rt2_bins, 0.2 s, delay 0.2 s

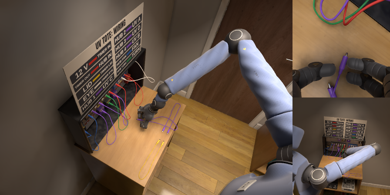R 772 -139 8, 31 20 -93, 78 -61 12, 19, tips 0 -22 159, 15 19 160, -15 20 160. Base. Camera 311 341 1132, 41 -45 -79, -68 -73 7

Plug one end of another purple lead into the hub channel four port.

0 128 128 128 128 128 128 246 128 130 128 128 125 128 128 127 128 128 128 128
